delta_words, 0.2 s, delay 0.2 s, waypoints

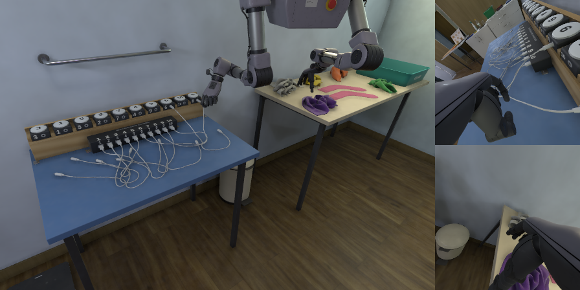R 527 490 1427, 0 100 0, -32 0 95, 96, tips 15 -12 123, 26 105 124, 5 106 125, -16 106 122, -40 102 103. L -22 568 1279, 5 100 7, 52 -9 85, 10, tips 15 -29 108, 22 -64 110, 5 -44 74, -11 -40 66, -27 -37 59. Base. Camera 695, 2 54 84, 100 -4 0

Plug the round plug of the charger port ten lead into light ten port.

R right 1 near 1 tipaway 0 L right 1 near 1 tipaway 0 open 1t500500500i500500500m500500500r500500500l500500500 B433498387
